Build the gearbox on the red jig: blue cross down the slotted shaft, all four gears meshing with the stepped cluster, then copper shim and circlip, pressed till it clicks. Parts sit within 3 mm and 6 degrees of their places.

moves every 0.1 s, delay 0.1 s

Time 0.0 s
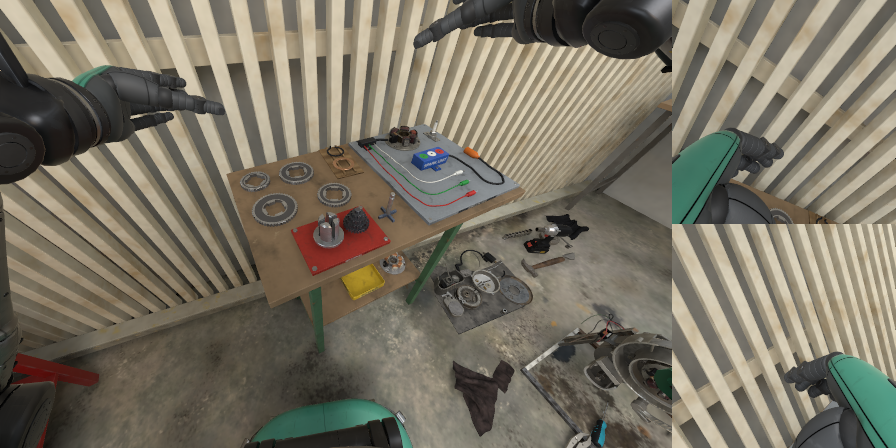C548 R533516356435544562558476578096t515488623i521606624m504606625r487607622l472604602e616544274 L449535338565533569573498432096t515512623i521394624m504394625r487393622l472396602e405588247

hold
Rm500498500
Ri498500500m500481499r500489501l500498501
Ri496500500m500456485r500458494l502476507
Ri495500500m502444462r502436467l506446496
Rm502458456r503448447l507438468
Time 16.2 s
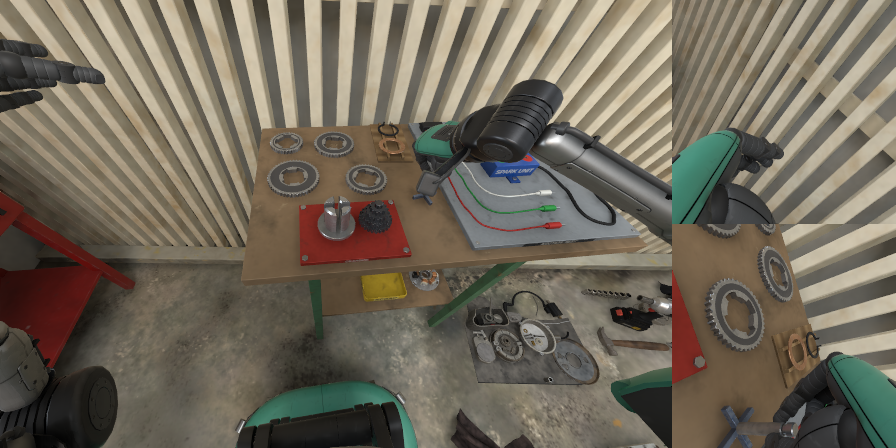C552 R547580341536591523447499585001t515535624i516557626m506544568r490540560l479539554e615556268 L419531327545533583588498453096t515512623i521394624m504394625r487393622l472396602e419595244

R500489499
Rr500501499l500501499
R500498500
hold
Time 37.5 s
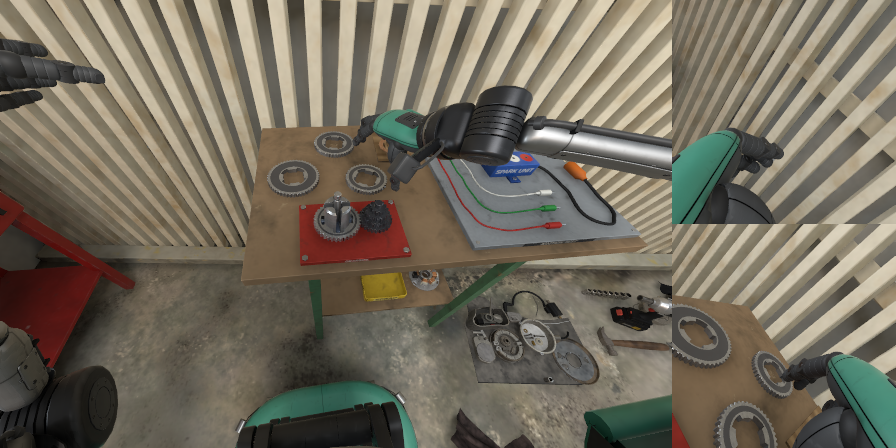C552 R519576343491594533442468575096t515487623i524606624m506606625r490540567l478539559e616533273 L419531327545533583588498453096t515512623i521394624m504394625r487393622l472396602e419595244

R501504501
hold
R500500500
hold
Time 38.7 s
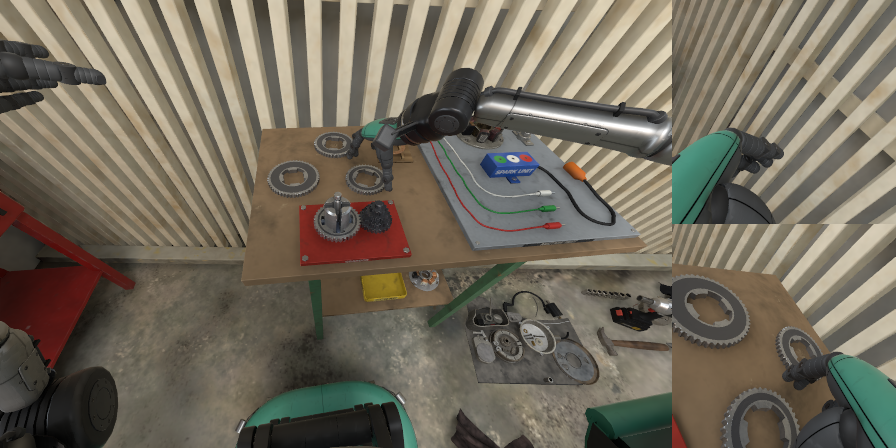C552 R517587351498600505439495579096t515487623i524606624m506606625r490540567l478539559e607532284 L419531327545533583588498453096t515512623i521394624m504394625r487393622l472396602e420595244

R499516504
R500513502
R500508500
R500504499500500500500
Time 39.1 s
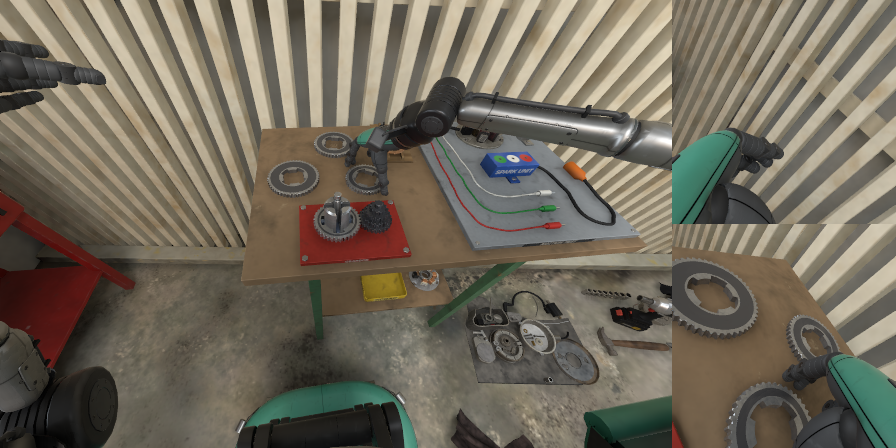C552 R516593353500600500439500579096t515487623i524606624m506606625r490540567l478539559e603534288 L419531327545533583588498453096t515512623i521394624m504394625r487393622l472396602e419595244

hold
R500500500
hold
Rt500505501i500491501m500494500
Rt500511501i500485501m500489500
Rt500511501i500486501m500488500
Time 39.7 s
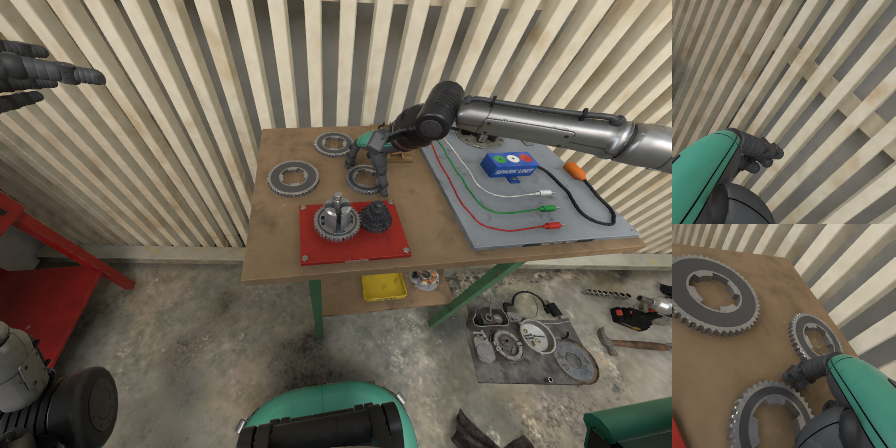C552 R516593353500600500439500579096t515488623i524604625m506605625r490540567l478539559e603534288 L419531327545533583588498453096t515512623i521394624m504394625r487393622l472396602e420595244

Rt500510500i500501500m500488500
Rt501505502i499497501m500499500r500500499
Rt500514503i499492501m500496500r500500497l500501498
Rt500521503i499485501m500491500l501500497
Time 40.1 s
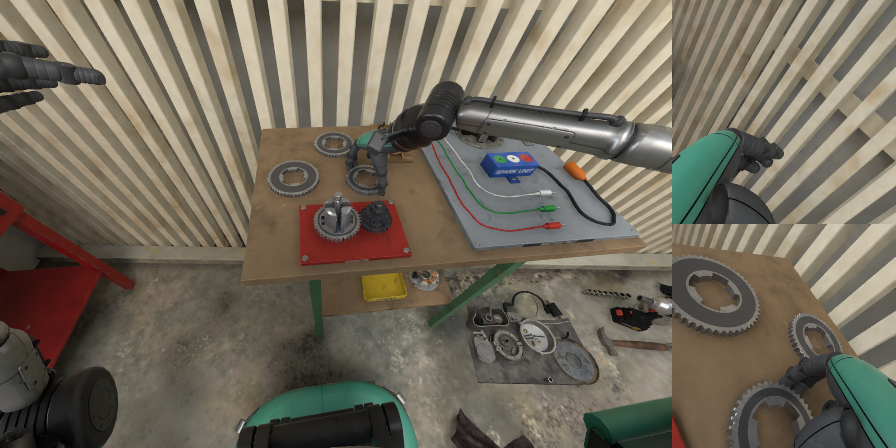C552 R516594353499600500439499579088t515494624i524598625m506597625r490540566l478539559e603534287 L419531327545533583588498453096t515512623i521394624m504394625r487393622l472396602e420595244

Rt500524502m500489500r500500497l501501497
Rt500524502i499486501m500489500r500500497l501501498
Rr500500497l501501498
Rr500500497l500500498
Rr500500497l500500498
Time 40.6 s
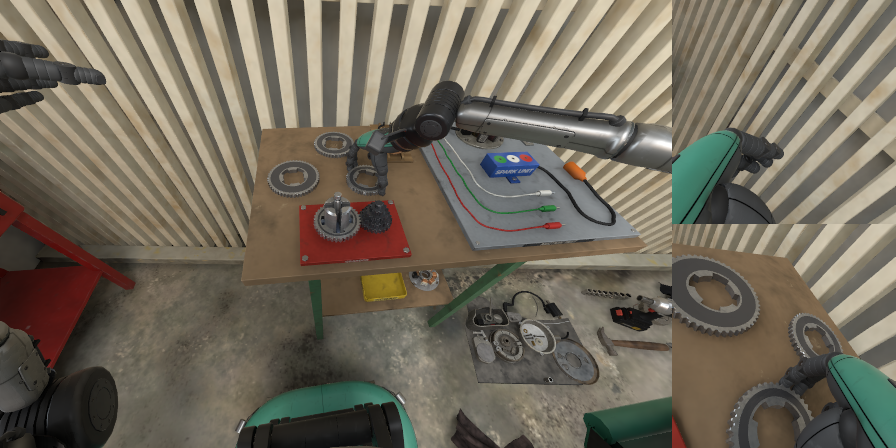C552 R516593353500600500439500579086t514495624i524596625m506597625r490540561l479540555e603534288 L419531327545533583588498453096t515512623i521394624m504394625r487393622l472396602e420595244

hold
R500498500t501524502r500501497l500501498
R500494500
R500489500
R499483499r500501499l500501498
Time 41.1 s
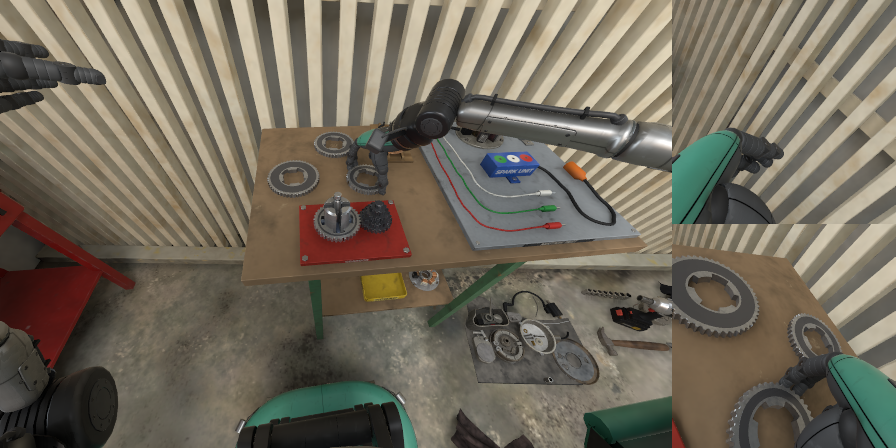C552 R516592353500600500439500579086t514495624i524596625m506597625r490541558l478541552e603534287 L419531327545533583588498453096t515512623i521394624m504394625r487393622l472396602e420595243

R499483499
R500484500e500492500
R500489500t502524502r500501499
hold
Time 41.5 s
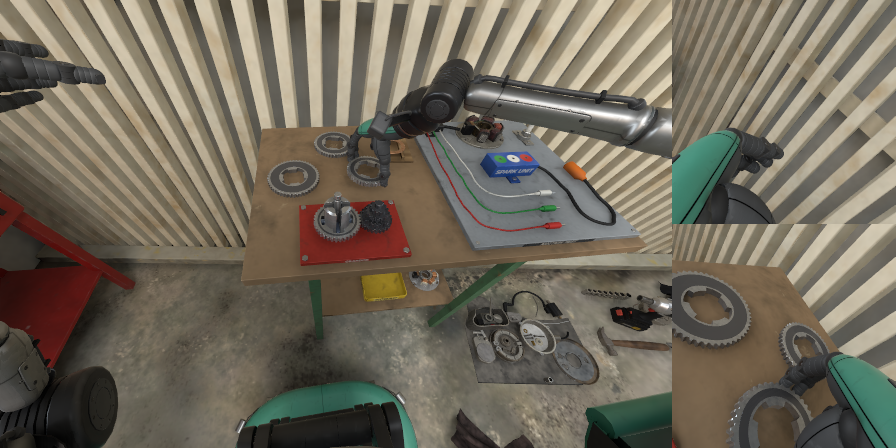C552 R516586353500600500439500579086t514495624i524596625m506597625r490541557l478542551e603532287 L419531327545533583588498453096t515512623i521394624m504394625r487393622l472396602e420595244

hold
hold
R500494499
R500489499500501500500
R500481499500503500500
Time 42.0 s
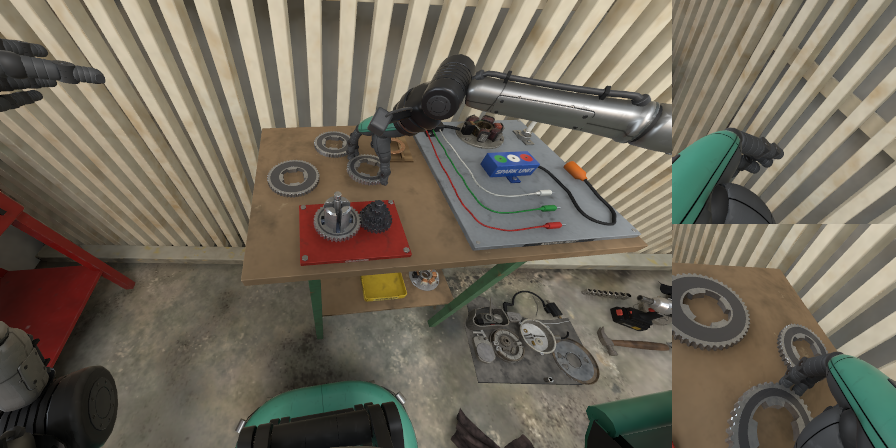C552 R516585352500600500439500579086t515495624i524596625m506597625r490542556l478542551e603531287 L419531327545533583588498453096t515512623i521394624m504394625r487393622l472396602e419595244

R499474497500504499500
R496466492501505499500
R493462486501506500500
R489464477500507500500e499484499
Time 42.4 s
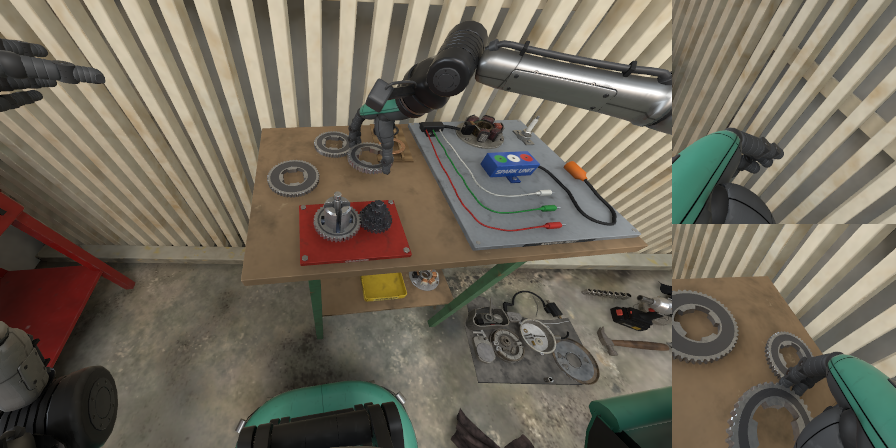C552 R516575351500600501443500582086t515495624i524596625m506597625r490542556l478542551e603528287 L419531327545533583588498453096t515512623i521394624m504394625r487393622l472396602e419595244

R485470469500508499500e496483501
R482480462500508499500e495487502
R480489459500507499500t500524502r499501499e495489503
R480496457500507499500
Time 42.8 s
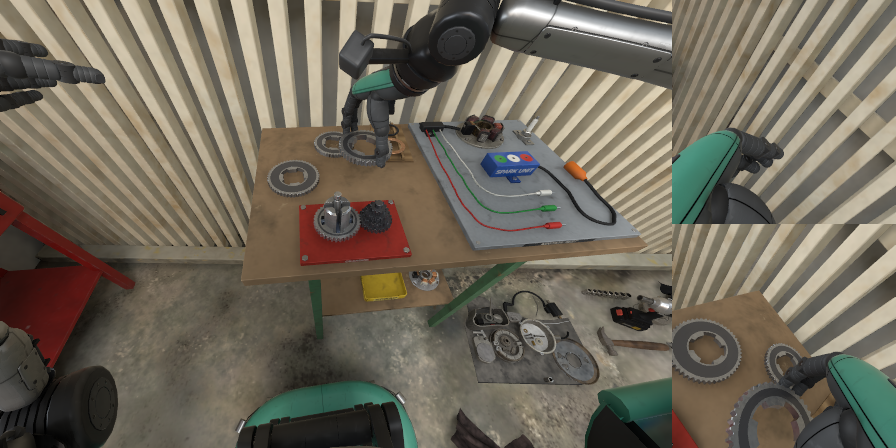C552 R510563339501600501453499588086t515495624i524596625m506597625r490542556l478542551e602522287 L419531327545533583588498453096t515512623i521394624m504394625r487393622l472396602e420595244

R480499458500507499500
R482500463500506500500
R485503470500505500500
R490510480
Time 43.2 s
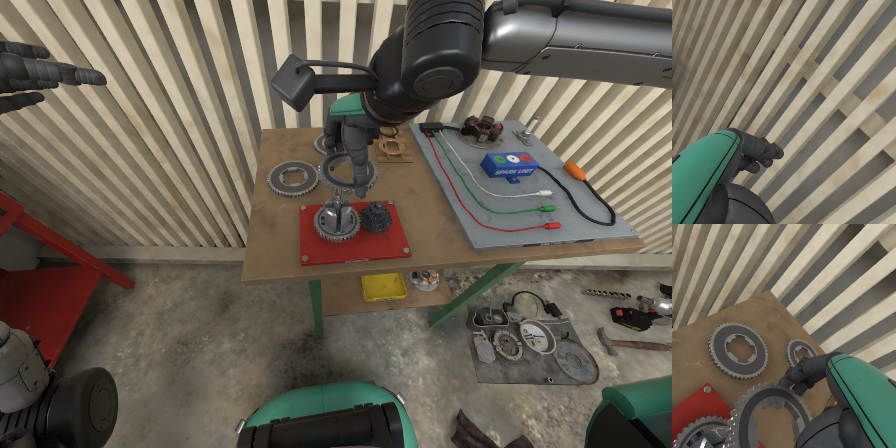C552 R503563321502600502462499592086t515495624i524596625m506597625r489543556l478542550e597519290 L419531327545533583588498453096t515512623i521394624m504394625r487393622l472396602e420595244

R495517489
R499516496e497504502
R500511498e498502501
R500504499e499500500
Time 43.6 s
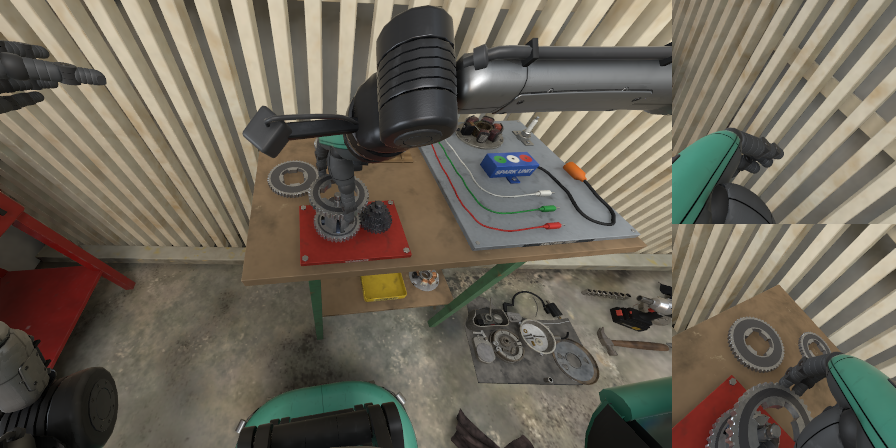C552 R500569316502600502464499593086t515495624i524596625m506597625r489543556l478542550e595520292 L419531327545533583588498453096t515512623i521394624m504394625r487393622l472396602e420595244

hold
hold
hold
R500502500
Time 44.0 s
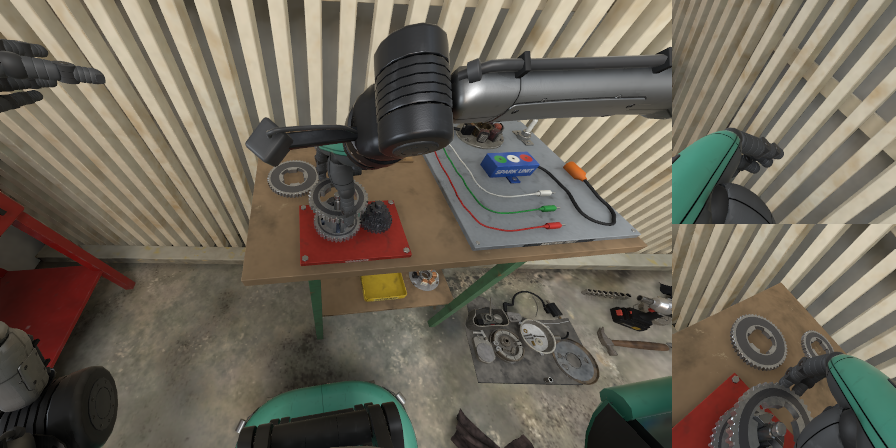C552 R500570315502600502464499593086t515495624i524596625m506597625r489543556l478542550e595520292 L419531327545533583588498453096t515512623i521394624m504394625r487393622l472396602e420595244

R500505500
R500507499500500499500
R500508499
R500510500
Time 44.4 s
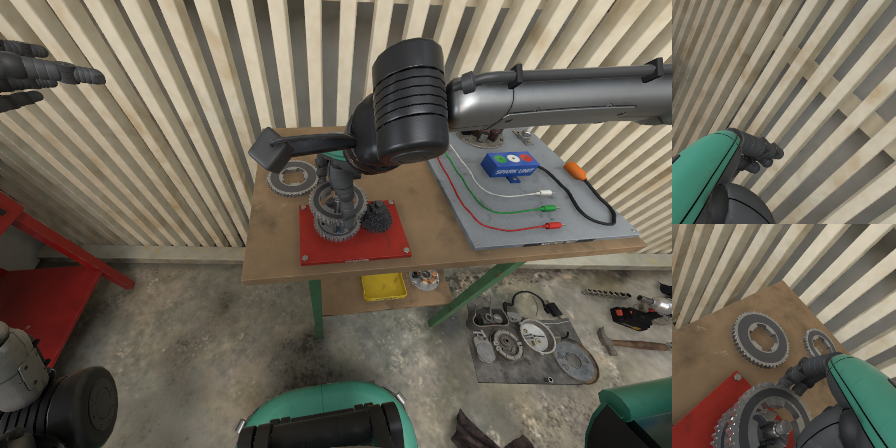C552 R500572315502600502464499593086t515495624i524596625m506597625r489543556l478542550e594521293 L419531327545533583588498453096t515512623i521394624m504394625r487393622l472396602e420595244

R500512500
R500516499
R500517499
R500514500
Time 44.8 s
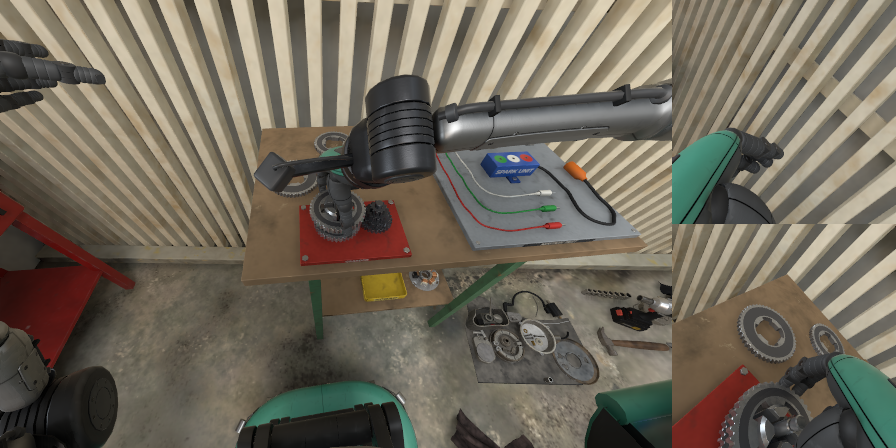C552 R500578315503600502464500593086t515495624i524596625m506597625r489543556l478542550e594523293 L419531327545533583588498453096t515512623i521394624m504394625r487393622l472396602e420595244

R500509500t499523502
hold
R500500499
hold
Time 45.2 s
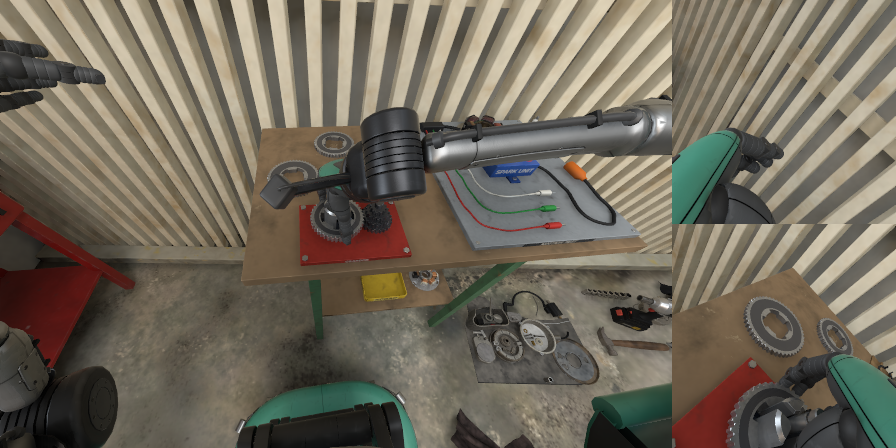C552 R500583315503600501464500593086t514495624i524596625m506597625r489543556l478542550e594526294 L419531327545533583588498453096t515512623i521394624m504394625r487393622l472396602e420595244

hold
R501499500t501517502i499490501m500492500
Rt500506501i500497500m500497500
Rt500499500i500501500m500501500
R500499499i500501500m500501500
Rt500498500i500502500m500502500
Rt500498500i500502500m500502500
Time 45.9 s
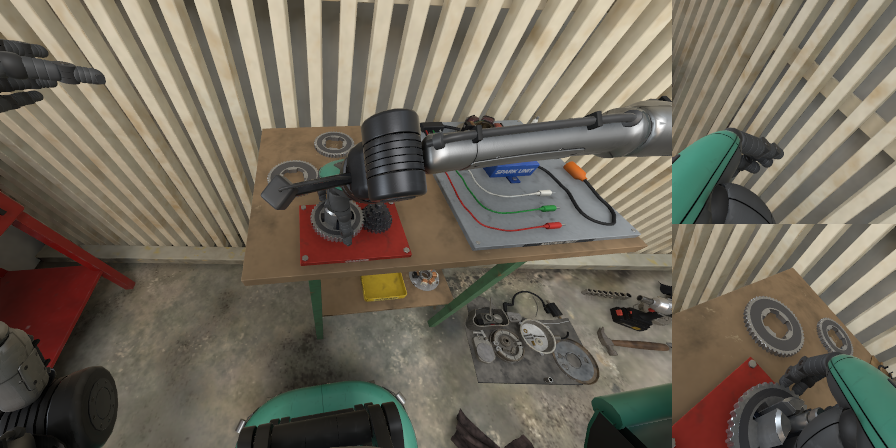C552 R500583315503600502464499593090t514493624i525598625m506599625r489543556l478542550e594526294 L419531327545533583588498453096t515512623i521394624m504394625r487393622l472396602e420595244

Rt500496499i500506500m500507500r500499501l500499501
Rt501496499i499507499m500507500r500499502l501497503
Rr500500505l500499504
Rr500499504l501498504
Rr500499507l501499505
